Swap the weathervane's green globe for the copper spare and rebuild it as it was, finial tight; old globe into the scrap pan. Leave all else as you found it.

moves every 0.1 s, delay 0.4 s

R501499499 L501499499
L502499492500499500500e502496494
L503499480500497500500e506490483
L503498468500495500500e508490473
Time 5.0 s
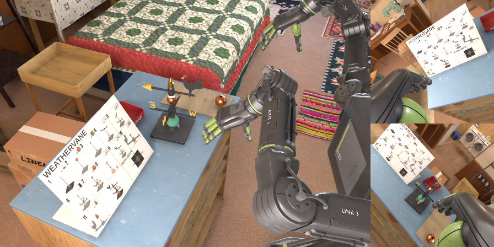C544 R576645491500600500401500513096t515488623i521606624m504606625r487607622l472604602e651644519 L525668412499600500599501487096t515512623i521394624m504394625r487393622l472396602e540634333

R501498497 L504498459500493500500e510492467
L505498453500492500500e515489461
L506498449500492500500e518493458
L506498448500491500500e517500458
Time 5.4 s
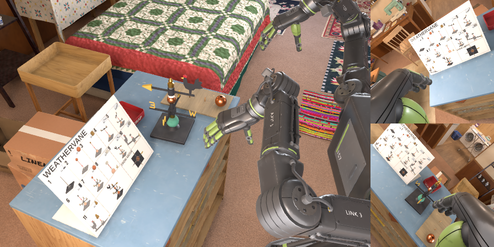C544 R576645491500600500401500513096t515488623i521606624m504606625r487607622l472604602e650644519 L525668405499600500600501491096t515512623i521394624m504394625r487393622l472396602e542631326

L506498447499491500500e519503458
L505497449499491500500e525497459
L505499452500492500500e526500462
L504498460500493500500
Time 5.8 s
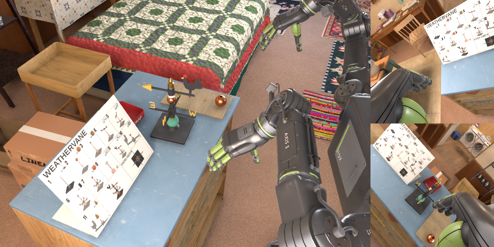C544 R576645491500600500401500513096t515488623i521606624m504606625r487607622l472604602e650644519 L527668384499600500600501503096t515512623i521394624m504394625r487393622l472396602e548629308

L504499466499495499500
L502499478499497499500
L501499490500498500500
hold
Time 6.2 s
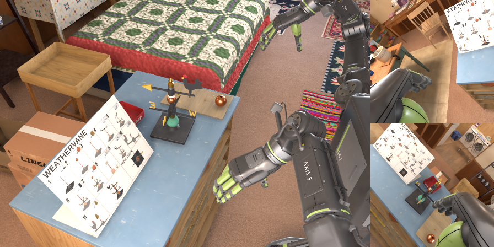C544 R576645491500600500401500513096t515488623i521606624m504606625r487607622l472604602e650644519 L529667364499600500599501515096t515512623i521394624m504394625r487393622l472396602e558630292

hold
hold
hold
L500499498
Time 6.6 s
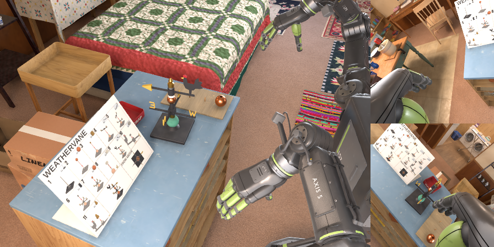C544 R576645491500600500401500513096t515488623i521606624m504606625r487607622l472604602e650644519 L529667358499600500598501518096t515512623i521394624m504394625r487393622l472396602e560632287

hold
hold
L500499499
hold
Ri501500500r500489501l500498501
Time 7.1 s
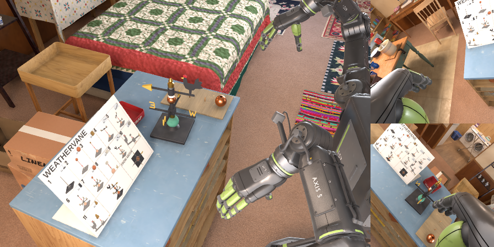C544 R576645491500600500401500513096t515488623i521606624m504606625r487607622l472604602e650644519 L529667358499600500598501518096t515512623i521394624m504394625r487393622l472396602e560632287

Ri502500500m501500500r500458494l502476507
Rm502500500r502436467l506446496
Rm502500500r503447447l507438468
Ri501500500r502475452l504460454
hold
Rl501500485
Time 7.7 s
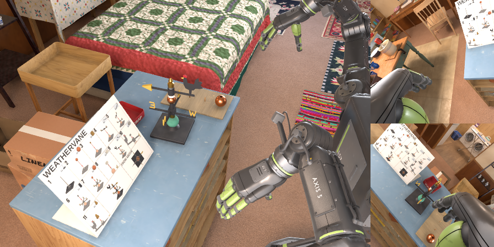C544 R576645491500600500401500513096t515488623i523605624m505606625r488565615l474579609e650644519 L529667358499600500598501518096t515512623i521394624m504394625r487393622l472396602e560632287

Rr500500498l501500497
Rl501500498
R499500497498500500500
R498501495495501500500l500500498
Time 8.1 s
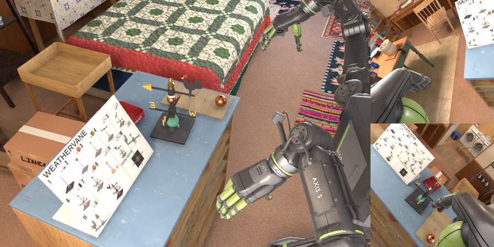C544 R576645491500600500401500513096t515488623i524605624m506606625r490540567l478539563e650644519 L529667358499600500598501518096t515512623i521394624m504394625r487393622l472396602e560632287

R496502492492501500500l500500498
R494502489489501500500e499503501
R492502486485502499500
R491502483481503498500
R490502480478503498500e492510504
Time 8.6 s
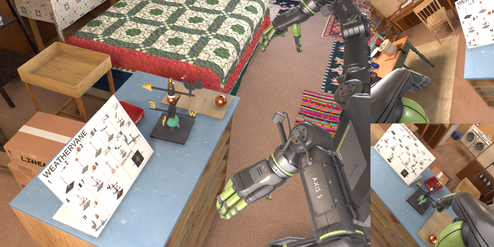C544 R576645490500600497401500514096t515488623i524605624m506606625r490540567l479539562e650645520 L529667358499600500598501518096t515512623i521394624m504394625r487393622l472396602e560632287

R488501478475504497500e492510504
R487498476471505495500e491510504
R487495475468506493500e489514505
R486493474465507490500e488513504
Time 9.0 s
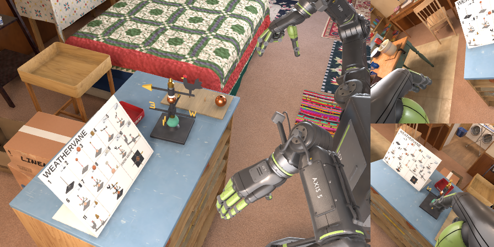C544 R572647483500596471401505516096t515488623i524605624m506606625r490540567l478539560e647648521 L529667358499600500598501518096t515512623i521394624m504394625r487393622l472396602e560632287

R485489474462507487500e487514504
R483485476460508484500e485515504
R480481479458508480500e483516504
R478480483457508476500e483515503
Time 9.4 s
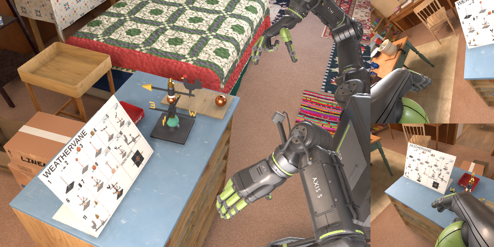C544 R567646473502578438403518519096t515488623i524605624m506606625r490540567l478539560e644652522 L529667358499600500598501518096t515512623i521394624m504394625r487393622l472396602e560632287

R474479488455508472500e483516502
R470479493453507467500e481517501
R465481498452505463500e480516501 Le500499501
R460485502452504459500e479515500
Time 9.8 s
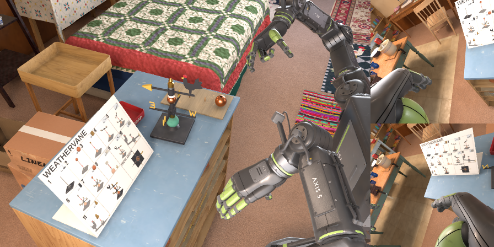C544 R558637461505521402415552507096t515488623i524605624m506606625r490540567l478539560e636660525 L529667358499600500598501518096t515512623i521394624m504394625r487393622l472396602e560632287

R455490506451502455500e478516499
R449498509449500452500e478516498
R444504510446499449500e475515496
R443508508446498449500e474514495
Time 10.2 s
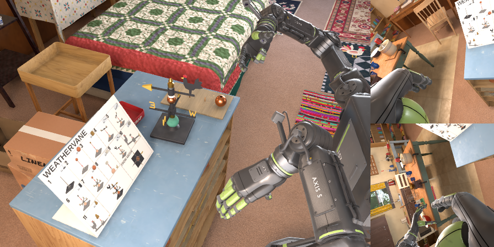C544 R543626460488452413447577465096t515488623i524605624m506606625r490540567l478539560e627667525 L529667358499600500598501518096t515512623i521394624m504394625r487393622l472396602e560632287

R448508505451499455500e474509494
R458506501460502463500e479505495
R469501498469505469500e482498496
R479499495476507473500e485494497 L502499499
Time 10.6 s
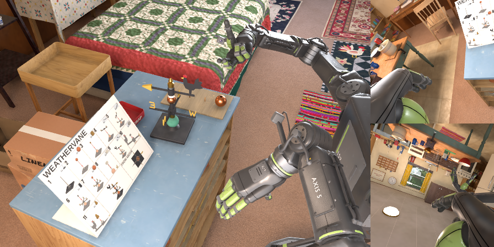C544 R518626467441427466495545411096t515488623i524605624m506606625r490540567l478539560e616674524 L529667358499600500598501518096t515512623i521394624m504394625r487393622l472396602e560632287

R487499494483508476500e487494497
R492504494488508476500e488493497
R495508495489508475500
R497514496487507473500
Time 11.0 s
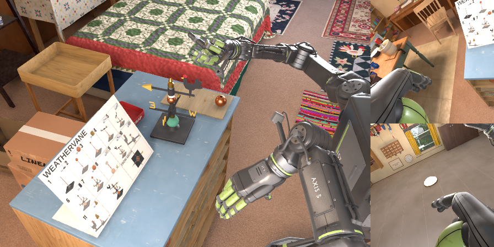C544 R500630470411454502501493400096t515488623i524605624m506606625r490540567l478539560e609674522 L529667358499600500598501518096t515512623i521394624m504394625r487393622l472396602e560632287

R498520498485508472500
R499525501482509470500e487493495
R501528503479512469500e487492495
R502530504476515470500e487493495
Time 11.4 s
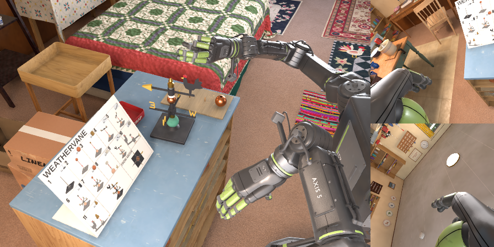C544 R495635469402497522480471406096t515488623i524605624m506606625r490540567l478539560e602670521 L529667358499600500598501518096t515512623i521394624m504394625r487393622l472396602e560632287

R504529506475518471500
R506526506475520473500
R508523506476521477500
R509521506478523479500e488495494
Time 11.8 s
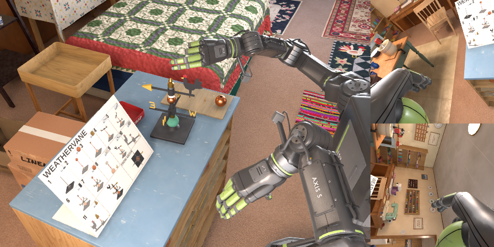C544 R495648470416545530451460423096t515488623i524605624m506606625r490540567l478539560e597668519 L529667358499600500598501518096t515512623i521394624m504394625r487393622l472396602e560631287

R510518505480523481500e488492494
R512514504482524484500
R512512504484524485500
R512509504486523487500
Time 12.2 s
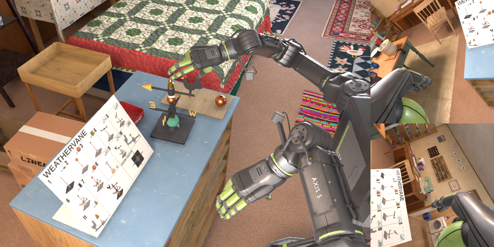C544 R499661473448581526418460459096t515488623i524605624m506606625r490540567l478539560e591666516 L529667358499600500598501518096t515512623i521394624m504394625r487393622l472396602e560631287

R512509504488522489500
R512506504491521491500
R512504503492520492500
R511503503493518493500
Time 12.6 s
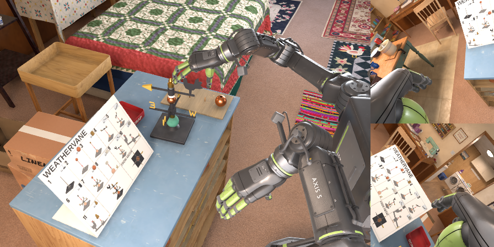C544 R504667475473595517404473496096t515488623i524605624m506606625r490540567l478539560e588665514 L529667358499600500598501518096t515512623i521394624m504394625r487393622l472396602e561632287

R510502503495516494500e494495496
R509501502496514495500e496495497
R508501502497513496500e497496498
R507502502498510497500
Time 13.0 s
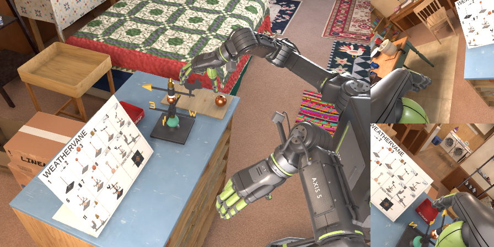C544 R510671476491599506406489533096t515488623i524605624m506606625r490540567l478539560e584664512 L529667358499600500598501518096t515512623i521394624m504394625r487393622l472396602e561632287

R505498501498508498500
R504499500499506498500
R503499500
R502499500500501500500
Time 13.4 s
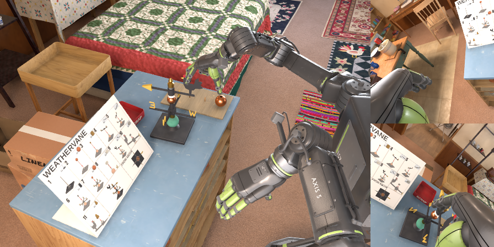C544 R513672477498600502415498552096t515488623i524605624m506606625r490540567l478539560e582662511 L529667358500600500598500518096t515512623i521394624m504394625r487393622l472396602e560631287

hold
hold
hold
hold
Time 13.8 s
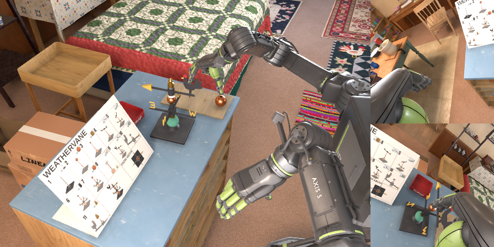C544 R515672477500600500419500558096t515488623i524605624m506606625r490540567l478539560e581661510 L529667358499600500598501518096t515512623i521394624m504394625r487393622l472396602e560631287

R502498499
hold
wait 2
B500499501
B499495503
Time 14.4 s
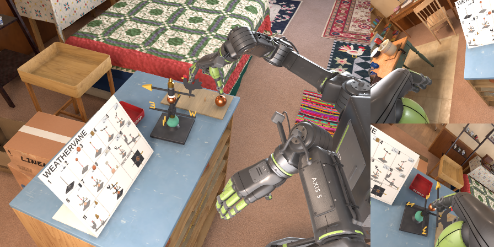C544 R515672477500600500419500558096t515488623i524605624m506606625r490540567l478539560e581661510 L529667358499600500598501518096t515512623i521394624m504394625r487393622l472396602e560631287

B498489508
B496482513
B495476518
B494470522
B494463527
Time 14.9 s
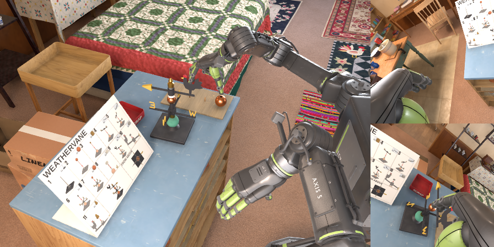C544 R515672477500600500418500558096t515488623i524605624m506606625r490540567l478539560e581661512 L529667358500600500598500519096t515512623i521394624m504394625r487393622l472396602e562631289

B493458531
B492453534
B491449537
B491444540
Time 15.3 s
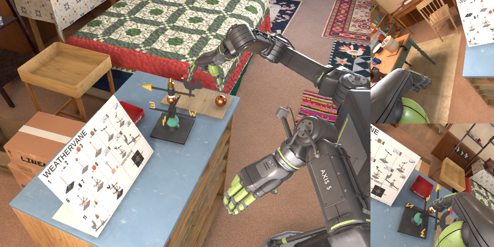C544 R514672481500600500415500553096t515488623i524605624m506606625r490540567l478539560e577661521 L535667363499600500597501525096t515512623i521394624m504394625r487393622l472396602e573631297

R502499502 B490441543
B490438545
B490436547
B490434548
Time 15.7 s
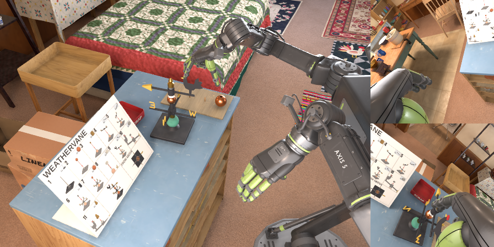C544 R511672487500600500411500545096t515488623i524605624m506606625r490540567l478539560e571661531 L543667372500600500594500533096t515512623i521394624m504394625r487393622l472396602e585631308

B489433549
B489433549
B489433549
B490434548
